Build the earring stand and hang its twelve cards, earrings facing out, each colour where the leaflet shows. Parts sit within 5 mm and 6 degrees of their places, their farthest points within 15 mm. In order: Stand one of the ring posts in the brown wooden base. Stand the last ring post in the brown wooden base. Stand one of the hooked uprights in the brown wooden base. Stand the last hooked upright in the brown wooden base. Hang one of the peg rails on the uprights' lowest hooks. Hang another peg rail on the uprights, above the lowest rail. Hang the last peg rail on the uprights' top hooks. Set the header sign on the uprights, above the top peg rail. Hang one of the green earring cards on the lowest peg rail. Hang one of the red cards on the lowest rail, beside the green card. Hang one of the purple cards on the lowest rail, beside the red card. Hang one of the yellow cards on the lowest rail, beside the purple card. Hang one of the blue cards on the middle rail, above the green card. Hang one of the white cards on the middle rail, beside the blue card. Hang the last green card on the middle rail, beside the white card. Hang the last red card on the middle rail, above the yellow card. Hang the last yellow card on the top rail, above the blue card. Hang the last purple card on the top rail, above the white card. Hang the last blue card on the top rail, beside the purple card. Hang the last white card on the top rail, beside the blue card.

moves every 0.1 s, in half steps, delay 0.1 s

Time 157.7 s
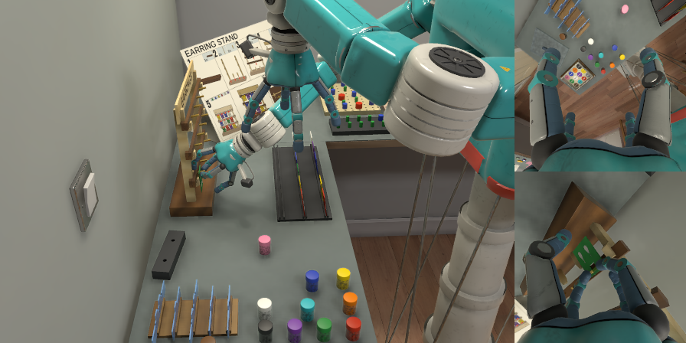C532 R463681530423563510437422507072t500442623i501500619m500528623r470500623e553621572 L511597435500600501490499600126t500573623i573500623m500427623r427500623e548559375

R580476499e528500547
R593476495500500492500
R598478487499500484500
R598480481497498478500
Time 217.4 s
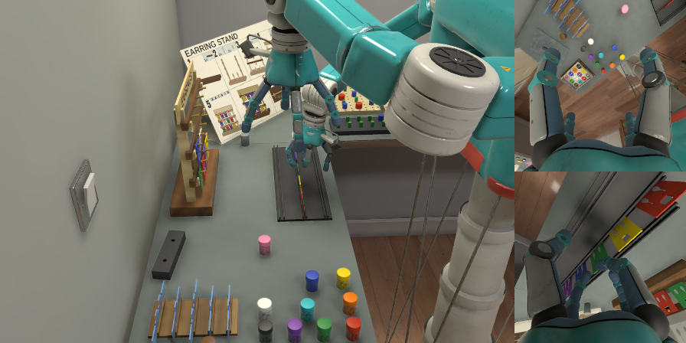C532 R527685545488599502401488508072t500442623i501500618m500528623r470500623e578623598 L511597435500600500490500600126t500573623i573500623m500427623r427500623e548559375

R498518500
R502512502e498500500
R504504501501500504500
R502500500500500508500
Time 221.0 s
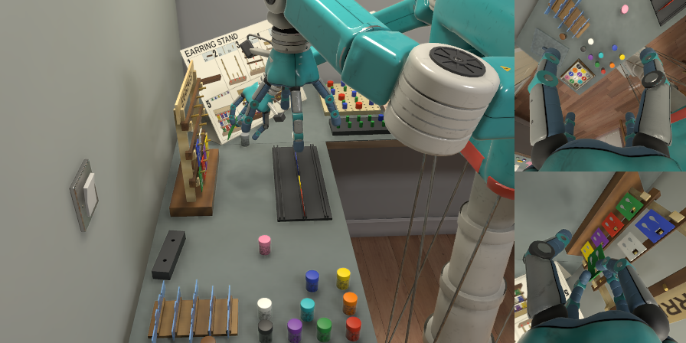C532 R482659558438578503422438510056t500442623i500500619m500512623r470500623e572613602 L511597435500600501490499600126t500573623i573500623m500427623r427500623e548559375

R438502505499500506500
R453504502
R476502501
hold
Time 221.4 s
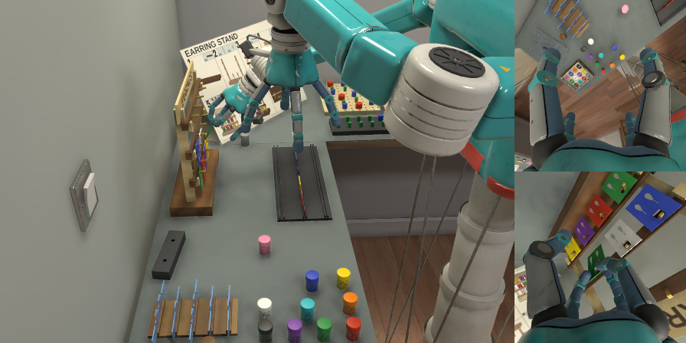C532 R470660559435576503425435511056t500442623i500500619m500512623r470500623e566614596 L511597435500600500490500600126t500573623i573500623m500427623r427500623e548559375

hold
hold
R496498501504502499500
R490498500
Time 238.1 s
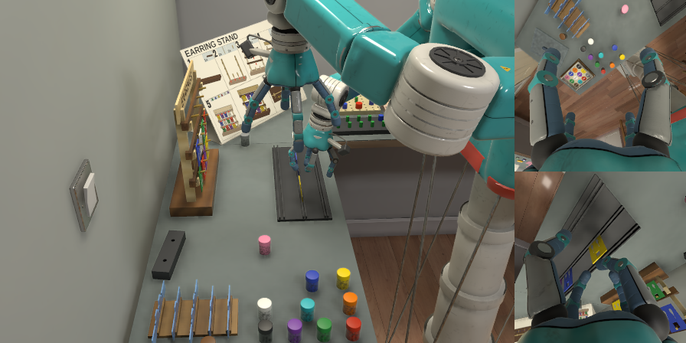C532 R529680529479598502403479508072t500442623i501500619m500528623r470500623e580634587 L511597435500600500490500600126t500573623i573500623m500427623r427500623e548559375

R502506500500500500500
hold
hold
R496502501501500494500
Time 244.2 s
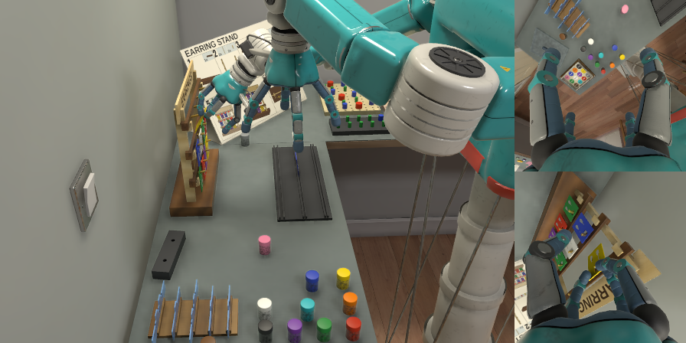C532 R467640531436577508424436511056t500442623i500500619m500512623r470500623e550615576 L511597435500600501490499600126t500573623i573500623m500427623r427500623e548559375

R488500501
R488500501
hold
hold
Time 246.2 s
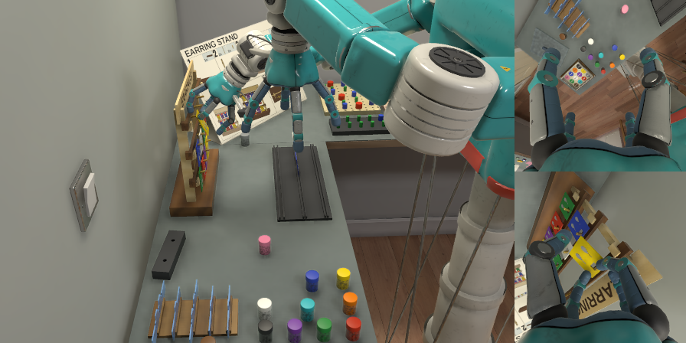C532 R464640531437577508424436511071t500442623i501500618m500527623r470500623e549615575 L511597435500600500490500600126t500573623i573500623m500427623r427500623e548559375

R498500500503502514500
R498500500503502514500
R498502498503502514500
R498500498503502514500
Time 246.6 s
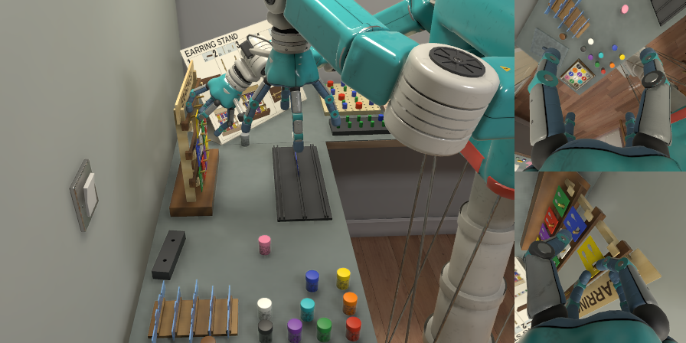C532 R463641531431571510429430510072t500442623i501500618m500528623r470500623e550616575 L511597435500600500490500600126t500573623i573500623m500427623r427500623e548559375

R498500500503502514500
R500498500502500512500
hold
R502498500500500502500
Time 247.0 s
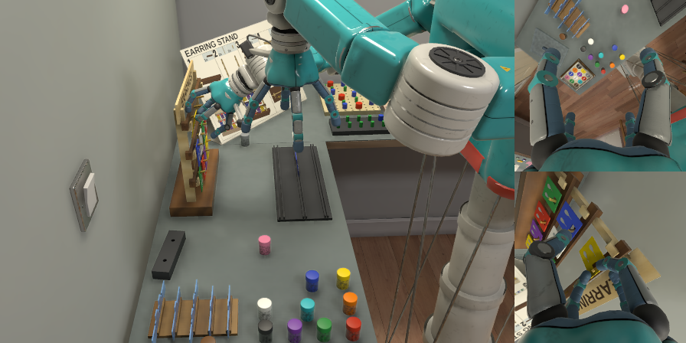C532 R462641531424564512437423509072t500442623i501500618m500528623r470500623e552619575 L511597435500600500490500600126t500573623i573500623m500427623r427500623e548559375

hold
hold
hold
R502496500
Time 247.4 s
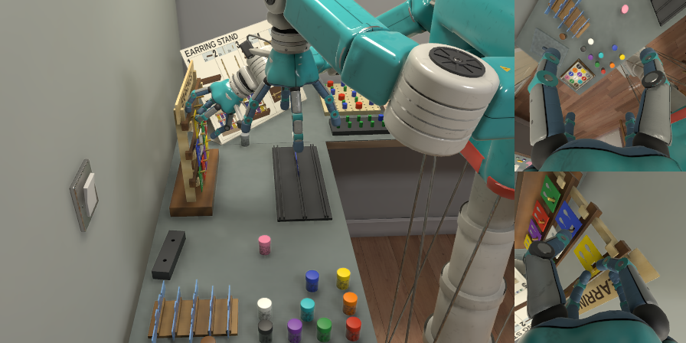C532 R462641531424563513437423509072t500442623i501500618m500528623r470500623e552619575 L511597435500600501490499600126t500573623i573500623m500427623r427500623e548559375

hold
hold
hold
hold
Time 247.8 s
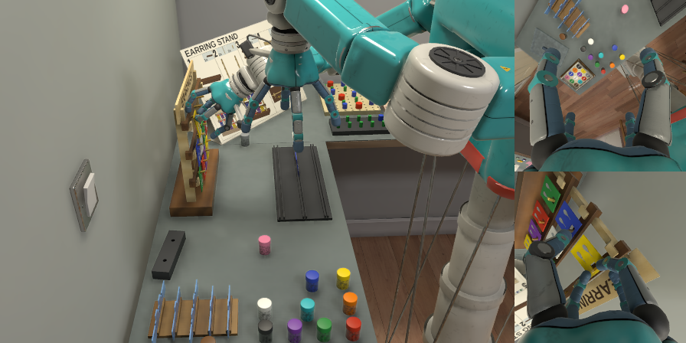C532 R462641531424564513437423509072t500442623i501500618m500528623r470500623e552619575 L511597435500600501490499600126t500573623i573500623m500427623r427500623e548559375

hold
R522492499
R547486500e517504523
R577482504e528506535
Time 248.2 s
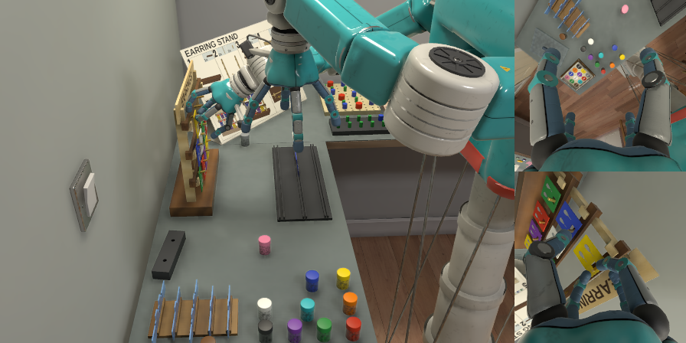C532 R464641531424563512437423509072t500442623i501500618m500528623r470500623e553619576 L511597435500600501490499600126t500573623i573500623m500427623r427500623e548559375

R594482509499500496500e535510542
R594502529497500486500e543510550
R586524549497498478500e553504558
R579538563497498474500e560498563
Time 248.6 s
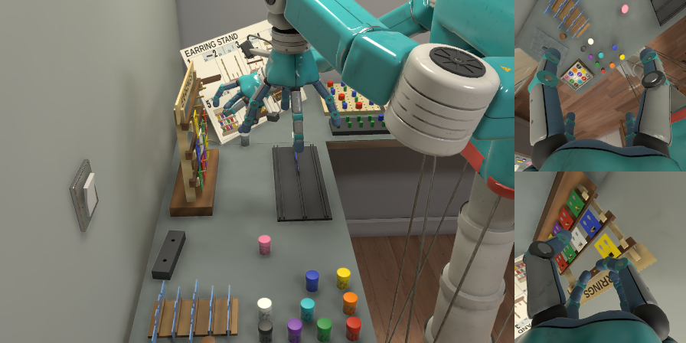C532 R483640535428568511433427510072t500442623i501500618m500528623r470500623e563621588 L511597435500600501490499600126t500573623i573500623m500427623r427500623e548559375

R576544568496498470500
R574546568496498470500
R573546566498496470500
R574546568498496470500
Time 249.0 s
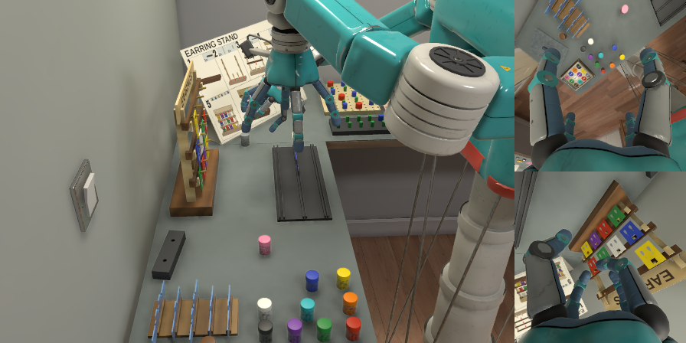C532 R498648547441580508420441510072t500442623i501500618m500528623r470500623e573619598 L511597435500600501490499600126t500573623i573500623m500427623r427500623e548559375

R572546569496498470500
R572546569496498472500
R571546567496498472500
R566550562496498472500
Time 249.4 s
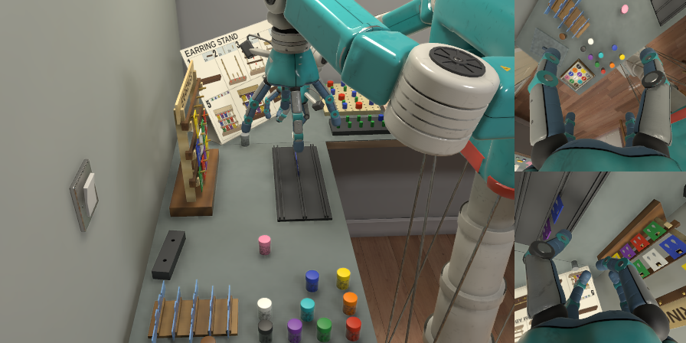C532 R514659562460591505409459510072t500442623i501500618m500528623r470500623e587614609 L511597435500600501490499600126t500573623i573500623m500427623r427500623e548559375

R559558557497498476500
R544564542498498482500
R530568526499498488500
R515562513
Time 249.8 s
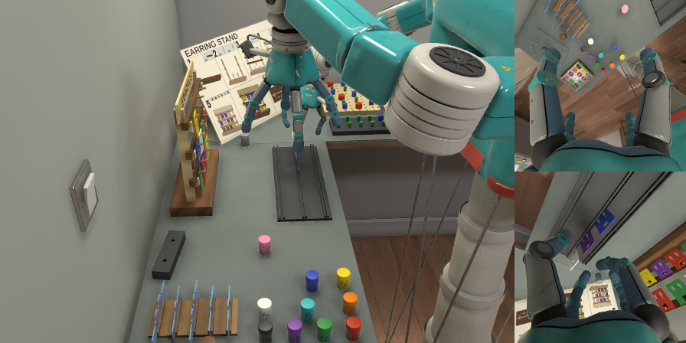C532 R527672573476597502403476509072t500442623i501500618m500528623r470500623e598611614 L511597435500600501490499600126t500573623i573500623m500427623r427500623e548559375

R505548505500500498500
R502526502
R500508500
hold
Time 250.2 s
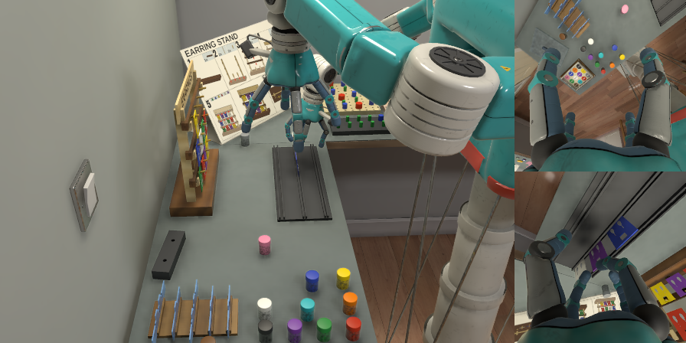C532 R529682575479598501403479509072t500442623i501500618m500528623r470500623e600615612 L511597435500600500490500600126t500573623i573500623m500427623r427500623e548559375

hold
R502496500
hold
R500500502501500496500
R497506503502500489500
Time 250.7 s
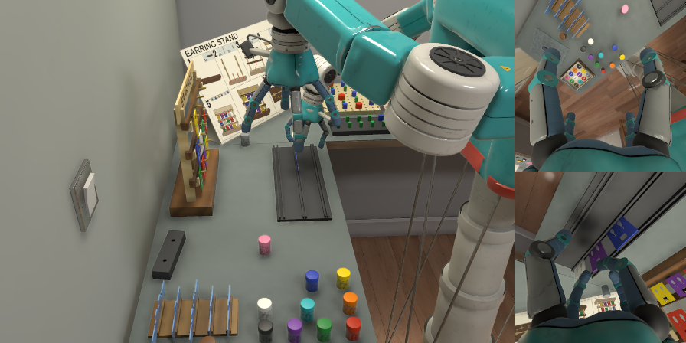C532 R529683575479598501403479509072t500442623i501500618m500528623r470500623e600615612 L511597435500600500490500600126t500573623i573500623m500427623r427500623e548559375

R492512502501500485500
R490514502501500484500
R492514502501500485500
R498516500500500492500
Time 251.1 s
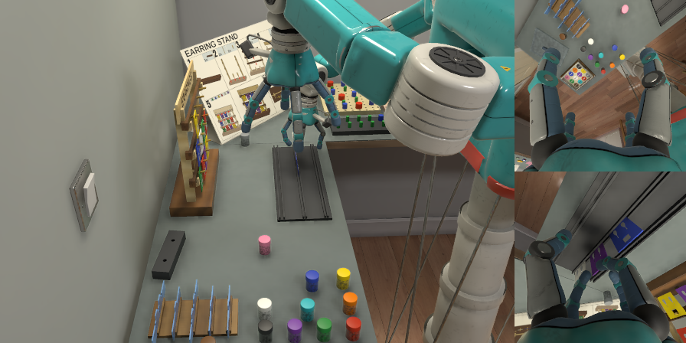C532 R527686576490599502401490508072t500442623i501500618m500528623r470500623e594616610 L511597435500600500490500600126t500573623i573500623m500427623r427500623e548559375

R500514500
R502508500500500502500
R502502500499500506500
R504500499500500508500
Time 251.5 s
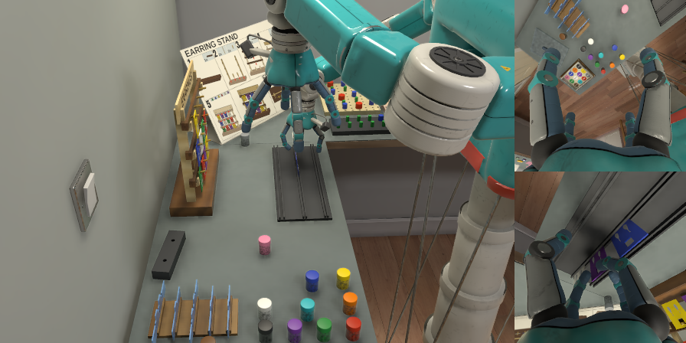C532 R527689576492600502401491508072t500442623i501500618m500528623r470500623e593618608 L511597435500600500490500600126t500573623i573500623m500427623r427500623e548559375

hold
R502498502
hold
hold
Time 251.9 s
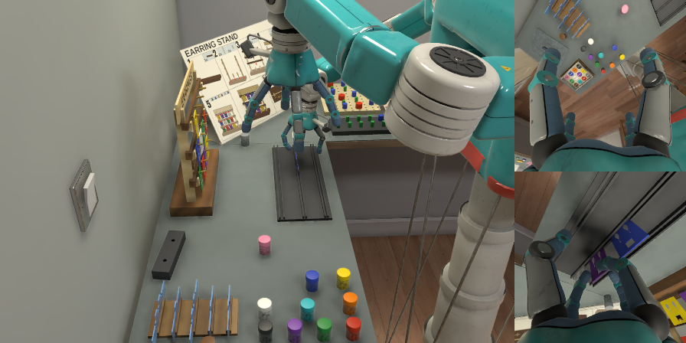C532 R527689576489599502401488508072t500442623i501500618m500528623r470500623e594618609 L511597435500600500490500600126t500573623i573500623m500427623r427500623e548559375

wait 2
Rm500493501
Rm500494501
Rm500494501
Rm500494501
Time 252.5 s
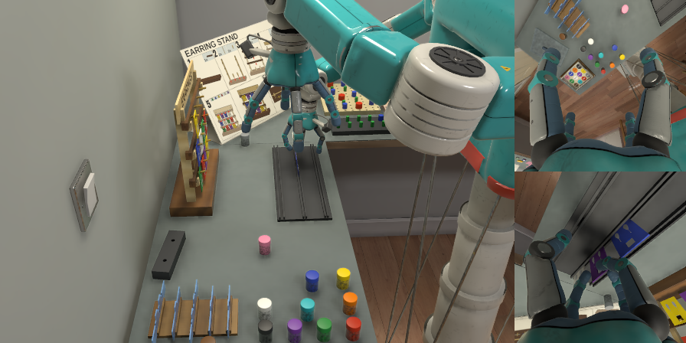C532 R527689576489599502401488508067t500442623i501500618m500523624r470500623e594618609 L511597435500600500490500600126t500573623i573500623m500427623r427500623e548559375

Rm500493500
Rm500492499
Rm500492498
Rm500494499
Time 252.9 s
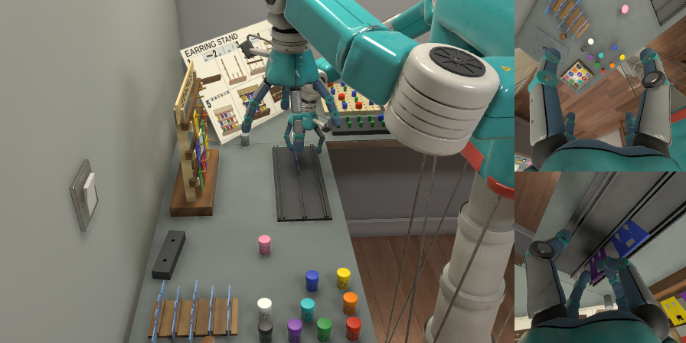C532 R527689576489599502401488508059t500442623i501500618m500515624r470500623e594618609 L511597435500600500490500600126t500573623i573500623m500427623r427500623e548559375

hold
hold
Ri500500501m500496499
Rm500495498
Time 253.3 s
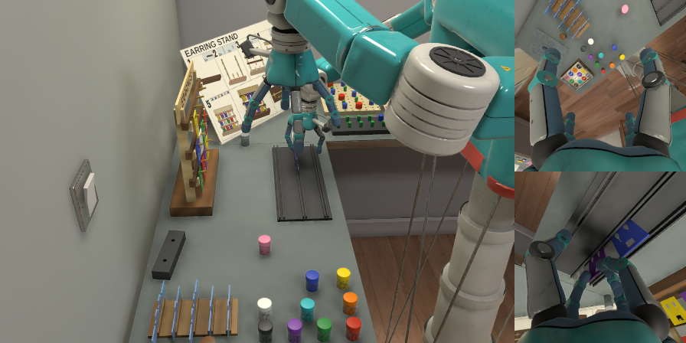C532 R527689576489599502401488508057t500442623i501500618m500513624r470500623e594618609 L511597435500600500490500600126t500573623i573500623m500427623r427500623e548559375

R500498500m500494498
Rm500494497
Rm500494497
Rm500494496
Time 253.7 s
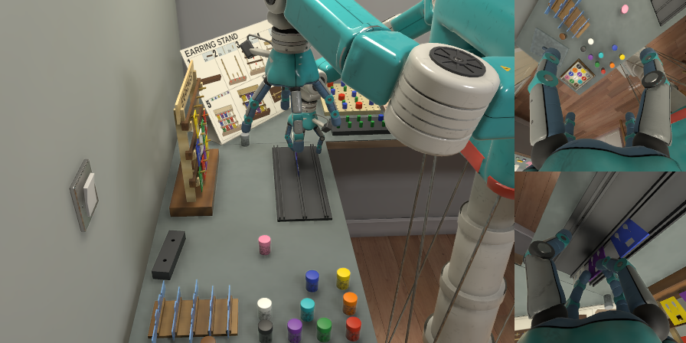C532 R527689576489599502401488508056t500442623i501500619m500512623r470500623e594618609 L511597435500600500490500600126t500573623i573500623m500427623r427500623e548559375

hold
R502496500
R502480500
R502460500500500502500
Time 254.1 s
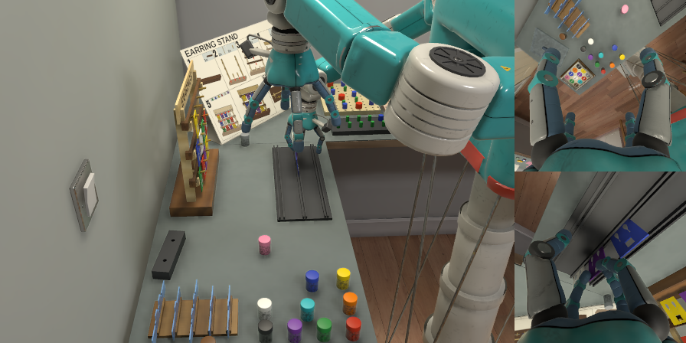C532 R527689576489599502401488508056t500442623i500500619m500512623r470500623e594618609 L511597435500600500490500600126t500573623i573500623m500427623r427500623e548559375

R495436495501500504500
R487422488499500506500
R466422475501502512500
R449430462500502520500
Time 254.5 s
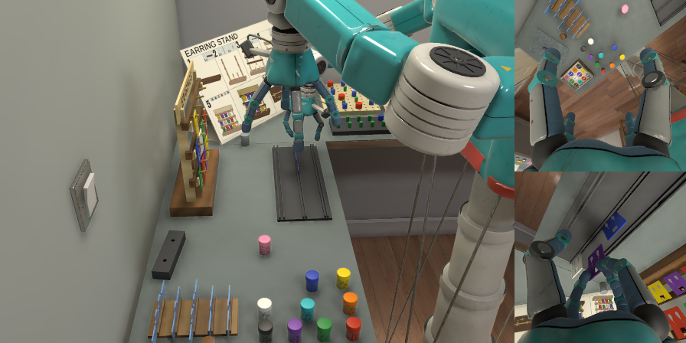C532 R525675574485599502402484509056t500442623i500500619m500512623r470500623e593613611 L511597435500600500490500600126t500573623i573500623m500427623r427500623e548559375

R439436454500502527500
R437438452500502527500
R437438452501500526500
R437438452501500526500
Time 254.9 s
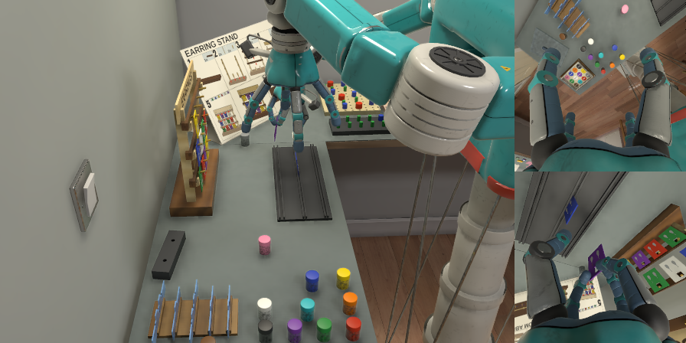C532 R511662564467594503406467510056t500442623i500500619m500512623r470500623e586614608 L511597435500600500490500600126t500573623i573500623m500427623r427500623e548559375

R437438452500502527500
R437438452500502527500
R437440452500502527500
R435442453500502527500
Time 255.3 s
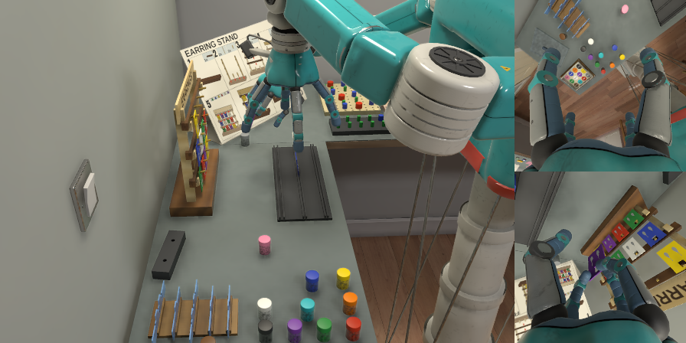C532 R496649554449586504415449511056t500442623i500500619m500512623r470500623e575616602 L511597435500600500490500600126t500573623i573500623m500427623r427500623e548559375

R432448459501500522500
R430460468500500518500e450492466
R428476478501500514500e456490468
R432490488500500510500
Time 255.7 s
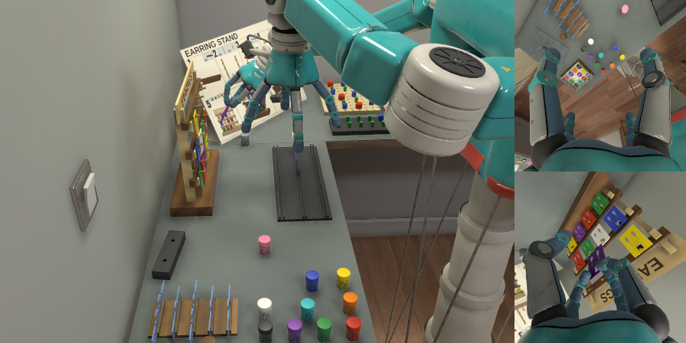C532 R480640546437577504423437511056t500442623i500500619m500512623r470500623e564615594 L511597435500600500490500600126t500573623i573500623m500427623r427500623e548559375

R444498496
R459504499
R478502501
R494498501
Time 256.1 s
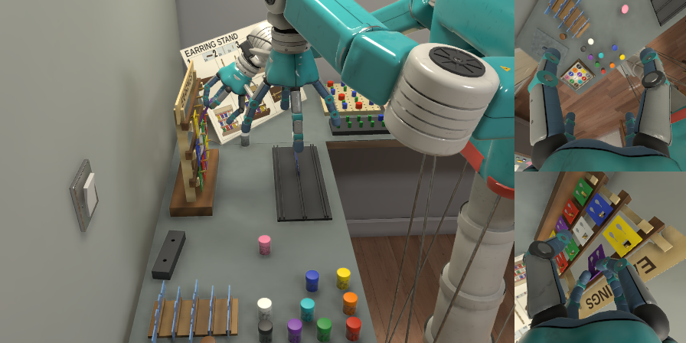C532 R469640545435576504425435511056t500442623i500500619m500512623r470500623e558614588 L511597435500600500490500600126t500573623i573500623m500427623r427500623e548559375

hold
hold
hold
hold
R500496502501500496500
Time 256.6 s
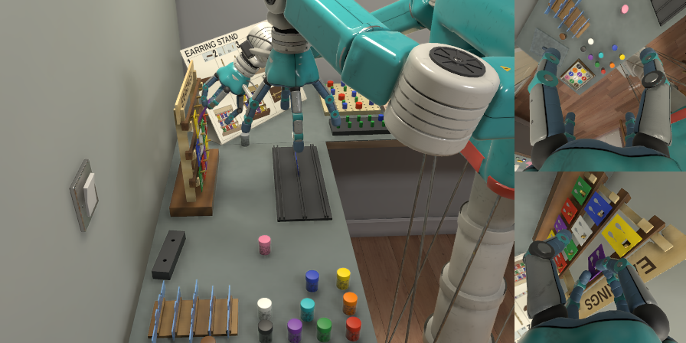C532 R469640545435576504425435511056t500442623i500500619m500512623r470500623e557614588 L511597435500600500490499600126t500573623i573500623m500427623r427500623e548559375

R497496503501500494500
R490496502501500494500
R488498502
R486498501500500498500
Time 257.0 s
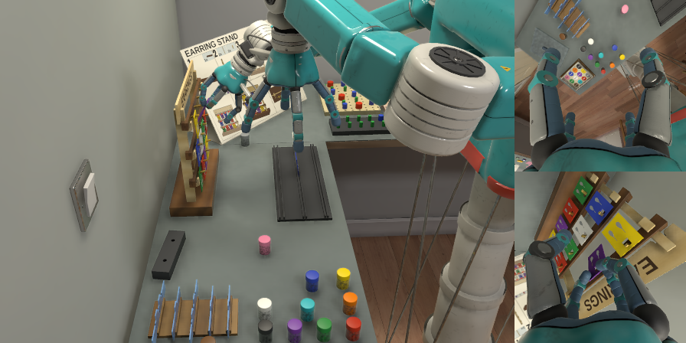C532 R467640545437578505423437511056t500442623i500500619m500512623r470500623e556613587 L511597435500600500490499600126t500573623i573500623m500427623r427500623e548559375

R486500501
hold
hold
hold
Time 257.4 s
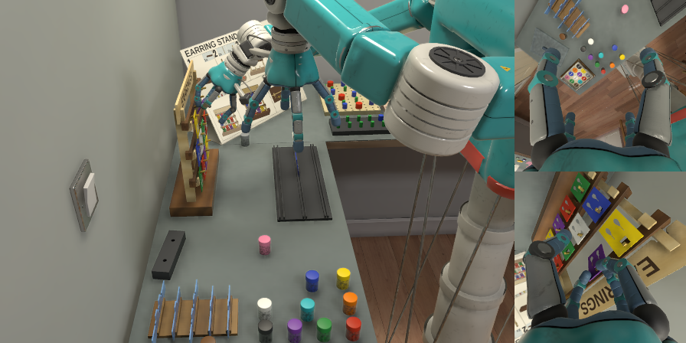C532 R465641545438579504422438511056t500442623i500500619m500512623r470500623e554612585 L511597435500600501490499600126t500573623i573500623m500427623r427500623e548559375

hold
hold
Ri501500500m500506500
Ri501500499
Rm500506499
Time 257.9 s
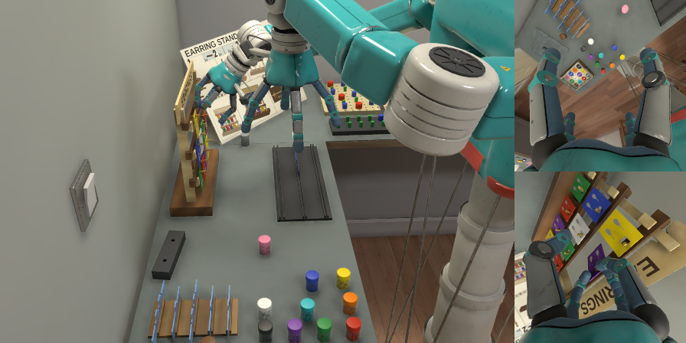C532 R465641545438578504422438511059t500442623i501500619m500515623r470500623e554612585 L511597435500600500490500600126t500573623i573500623m500427623r427500623e548559375

Rm500506499
Rm500507499
Ri500500501m500509501
Rm500509502
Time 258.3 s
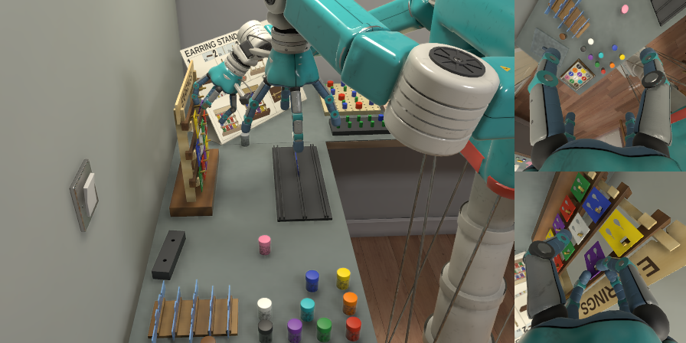C532 R465641545438578504422438511064t500442623i501500618m500520621r470500623e554612585 L511597435500600500490500600126t500573623i573500623m500427623r427500623e548559375

hold
hold
R500498498501500504500
R500498498502502510500
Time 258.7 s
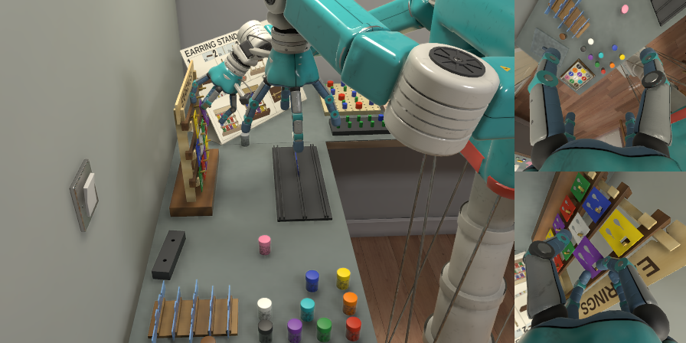C532 R464641545438578505422438511072t500442623i501500619m500528623r470500623e554612585 L511597435500600500490500600126t500573623i573500623m500427623r427500623e548559375

R500500498502502512500
R500500498502502512500
R498498498505502513500
R498498498505502513500
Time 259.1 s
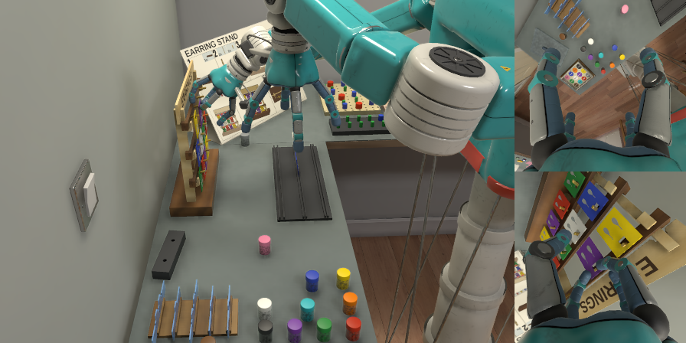C532 R463641545431572508429430510072t500442623i501500619m500528623r470500623e556615585 L511597435500600500490500600126t500573623i573500623m500427623r427500623e548559375

R498500498502504512500
R500500498502504512500
R500500498502502512500
R500498498502502510500
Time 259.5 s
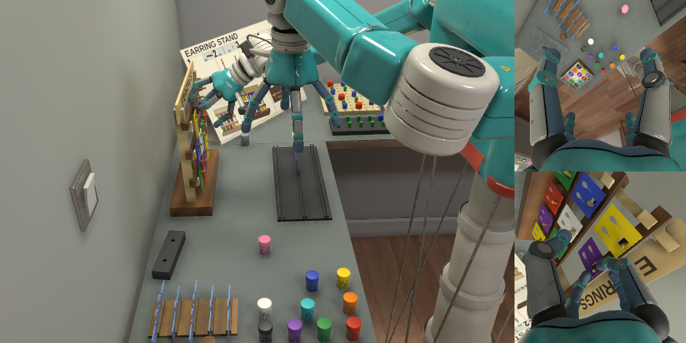C532 R463641545426566511435425510072t500442623i501500619m500528623r470500623e557617585 L511597435500600500490500600126t500573623i573500623m500427623r427500623e548559375

R500498500501502506500
hold
hold
hold
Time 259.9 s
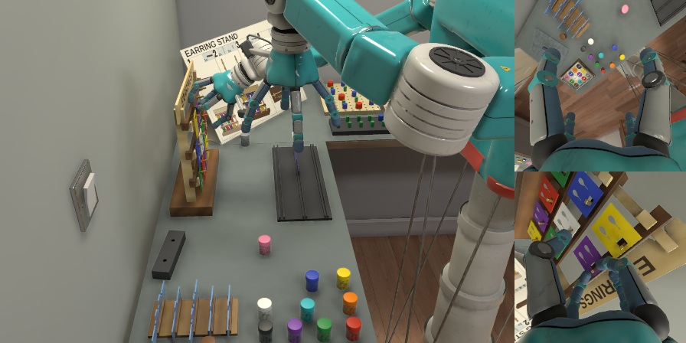C532 R462641545423563512438422510072t500442623i501500619m500528623r470500623e558618584 L511597435500600501490499600126t500573623i573500623m500427623r427500623e548559375

hold
hold
R522492499
R547488498502498500500
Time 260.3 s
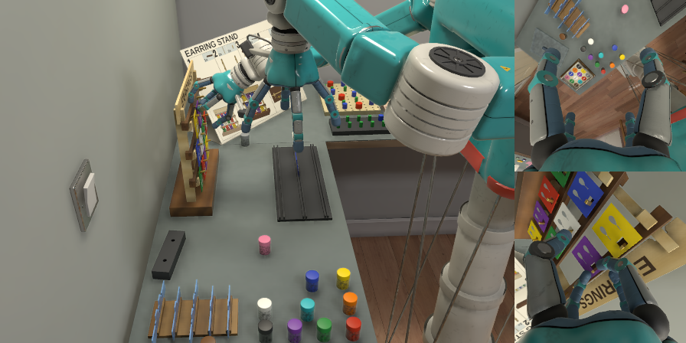C532 R463641545423563512438423510072t500442623i501500619m500528623r470500623e558618584 L511597435500600501490499600126t500573623i573500623m500427623r427500623e548559375

R574482501e532502536
R593482503499500496500e540500543
R600502509499500486500
R598526520497498474500
